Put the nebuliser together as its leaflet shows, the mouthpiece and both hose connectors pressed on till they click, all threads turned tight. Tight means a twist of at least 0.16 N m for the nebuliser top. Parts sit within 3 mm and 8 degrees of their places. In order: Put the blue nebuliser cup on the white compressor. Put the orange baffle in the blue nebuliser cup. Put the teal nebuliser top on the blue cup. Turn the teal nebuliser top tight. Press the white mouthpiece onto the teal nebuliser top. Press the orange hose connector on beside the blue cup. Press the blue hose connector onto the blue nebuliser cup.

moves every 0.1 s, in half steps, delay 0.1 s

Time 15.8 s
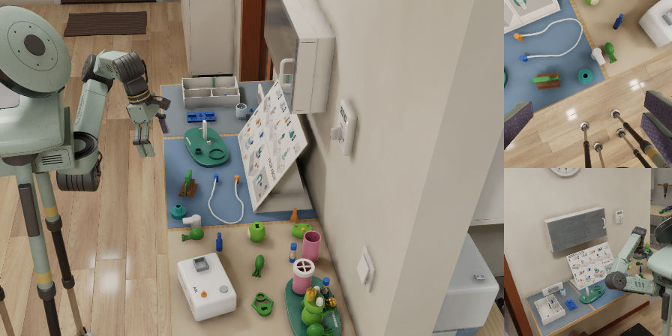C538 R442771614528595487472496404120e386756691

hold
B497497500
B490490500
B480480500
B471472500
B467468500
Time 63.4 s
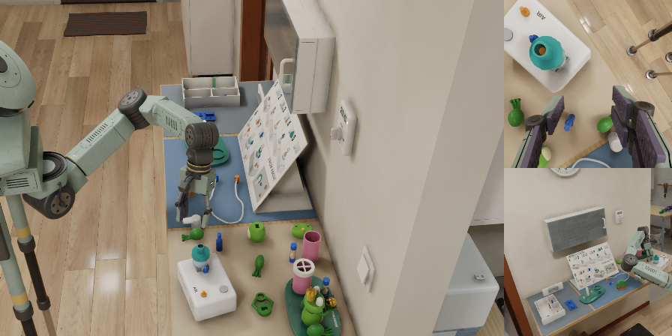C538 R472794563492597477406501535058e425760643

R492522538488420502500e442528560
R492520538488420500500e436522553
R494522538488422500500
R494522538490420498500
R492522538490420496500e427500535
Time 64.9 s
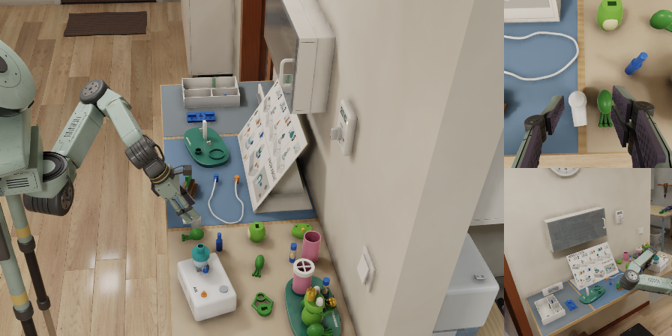C538 R467813593551585508515500401058e390766666

R495518518500484498500
R498508510500492500500
hold
hold
hold
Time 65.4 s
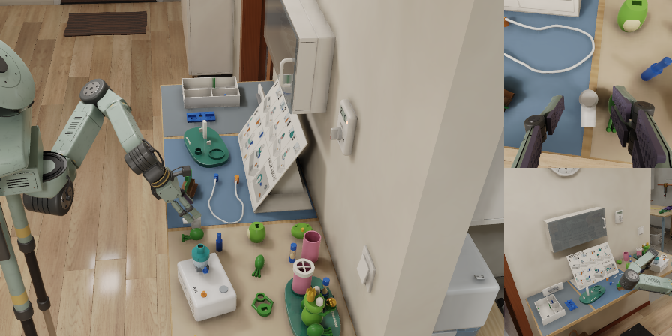C538 R466816596551585514525500403058e391765666

hold
hold
R500500498
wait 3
R500500500500500500477
hold
hold
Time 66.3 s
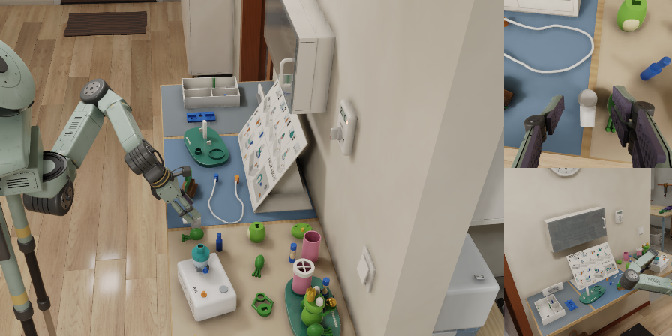C538 R466816595551585514525501403057e391765666

hold
hold
hold
R502508502
R506524502
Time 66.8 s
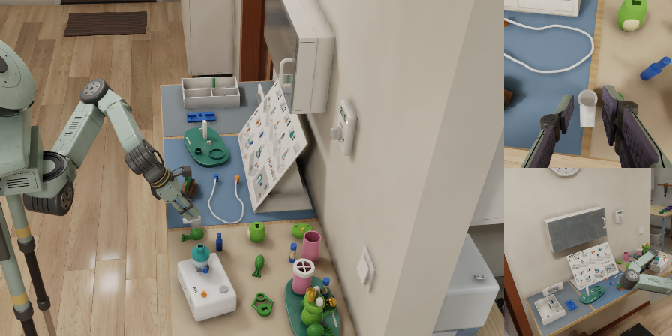C538 R466816595551585514525501403035e391765666

R510538502
R512544502500502500500
R510540504
R508532502
R504522500
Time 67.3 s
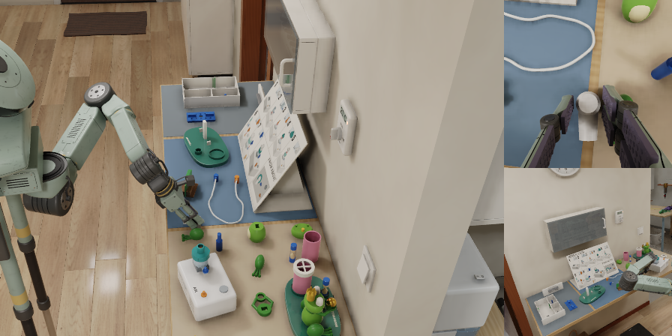C538 R469826597551585514525501403035e393769666

hold
hold
hold
R500500500500500500484
hold
hold
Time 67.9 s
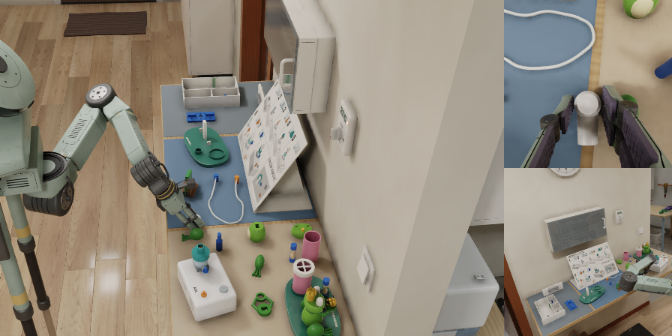C538 R469827596551585514524501403035e394770667

hold
hold
hold
hold
hold
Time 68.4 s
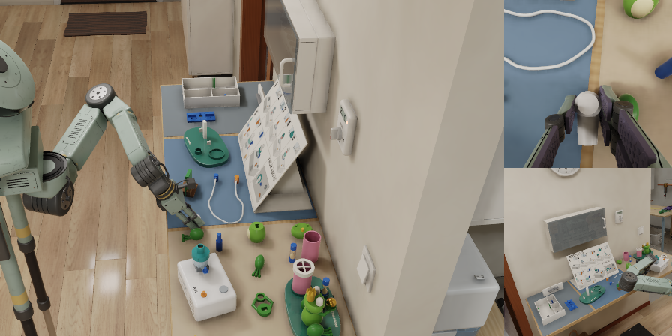C538 R469827596551585514524501403027e394770667

R502486498
R502462494
R503436478500498500500
R506420450500494500500e557476470
R511416426500492500500e586470451
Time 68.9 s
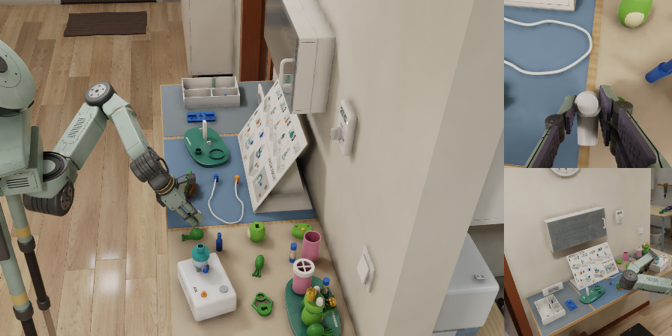C538 R470820594552585514525500403027e395767665

R514420410500492500500e599466434
R514426402500492500500e601466420
R514432394500492500500e594456408
R514440392500492500500e574444399
R514444390500492498500e578466395
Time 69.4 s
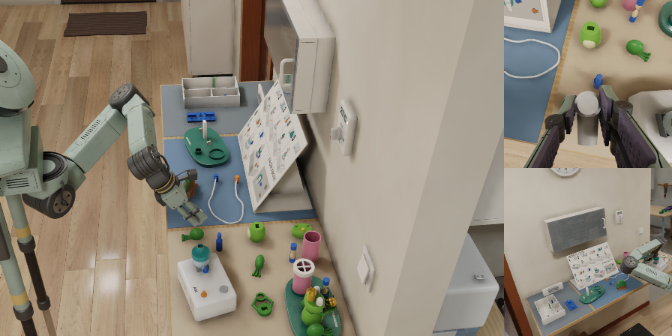C538 R473799571550585518532501405027e420757646

R514454396500494498500e572482397
R514468404500494500500e552480404
R511484424
R508500444498498498500
R505508466
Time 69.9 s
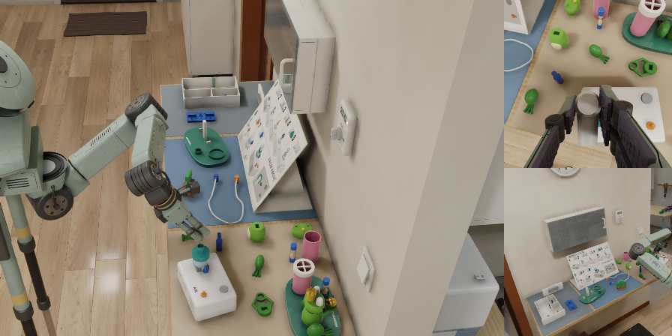C538 R477788544548585521538501408027e435749620

hold
R500502498
hold
hold
hold
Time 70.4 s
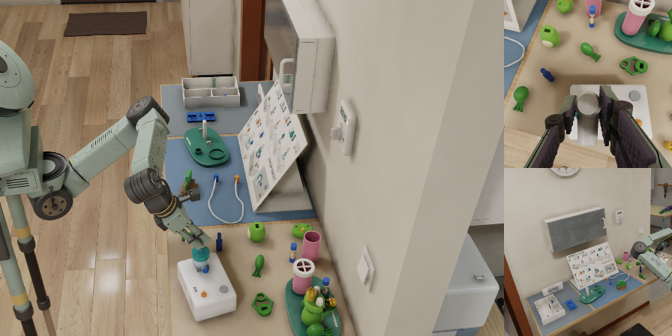C538 R478789540549585521538500408027e437749616

R500502500502498500500
R500506500
R500510500
R500512500
R500512500
R500510500
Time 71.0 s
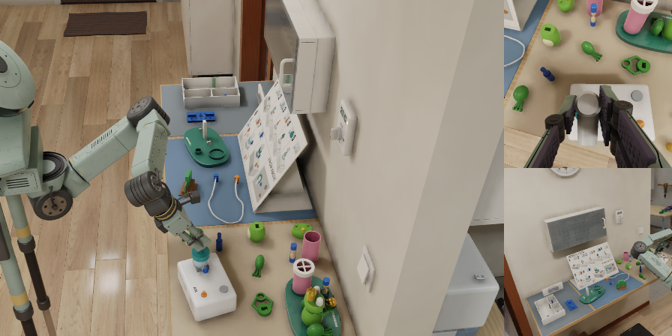C538 R478791540549584522539501408027e437749615

R500510500
R500512500
R500514500500500500500
R502518500
R502518500
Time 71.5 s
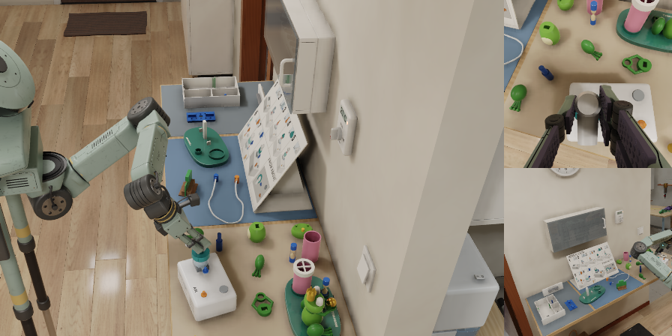C538 R477793540550584522539501408027e437750616

R500516500
R500520500
R502522500
R502526500
R502530500
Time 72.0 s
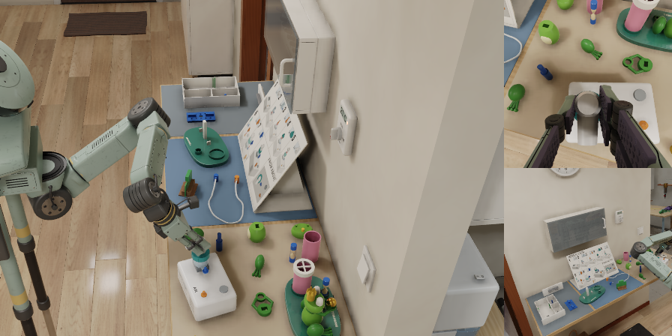C538 R477795540551583522539500408027e438750616

R502526500
R502532500
R504504500500500500500
R504504500500500502500
hold
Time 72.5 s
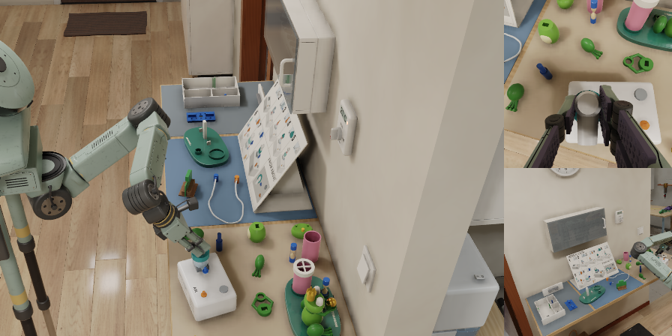C538 R477796540551583522539500408027e438750615

hold
hold
hold
R500500500
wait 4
R500500500500500500515
